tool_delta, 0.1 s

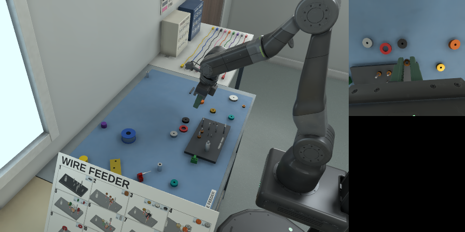R 143 731 958, -20 98 8, 38 0 92, 12. Base. Camera 1688, 4 64 77, 100 -7 0

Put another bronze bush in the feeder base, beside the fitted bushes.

R452477494500499500494 B500500500
